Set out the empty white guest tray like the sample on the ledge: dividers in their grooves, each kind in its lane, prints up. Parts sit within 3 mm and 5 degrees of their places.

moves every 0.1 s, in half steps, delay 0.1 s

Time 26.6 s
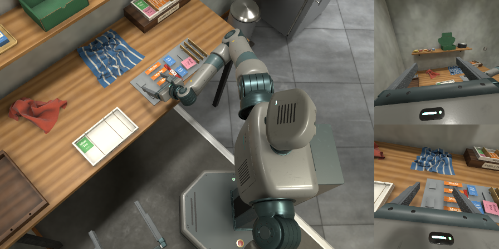C566 R486850457440555559571501571109e581794479 L468728275446507584583489555128e537794184

R579534571505500504500
R558538549
R539536534
R523526518
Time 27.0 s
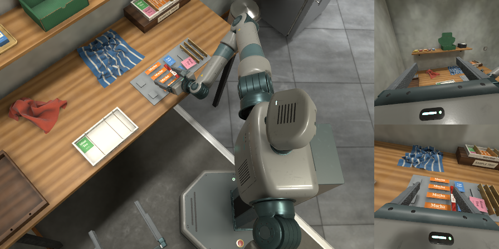C566 R499856469439552560570500571109e587779486 L468728275446507584583489555128e537794184

R511514509
hold
hold
hold
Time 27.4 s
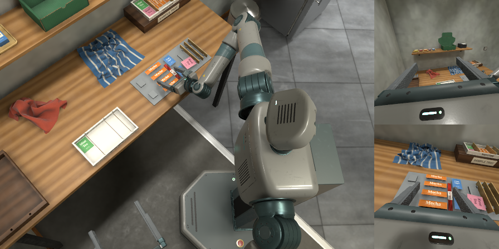C566 R501859472439552560571500571109e588779486 L468728275446507584583489555128e537794184

hold
hold
R500498497
R502498496
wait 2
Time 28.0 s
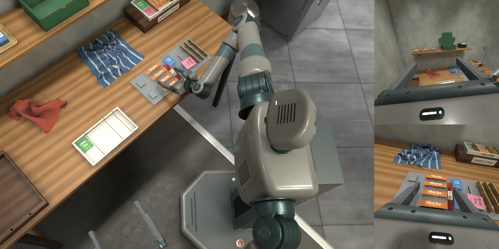C566 R501859471440552560571500571109e588779486 L468728275446507584583489555128e537794184

hold
R495514504501500502500
R489530505
R486538508
R489538508
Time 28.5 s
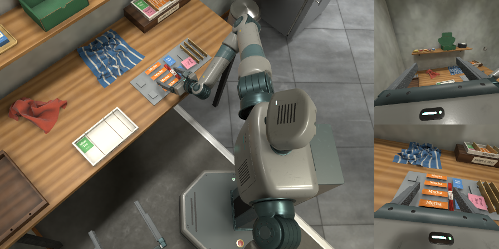C566 R500862472439551561571500571109e589783484 L468728275446507584583489555128e537794184

R490532507
R495528506
hold
hold
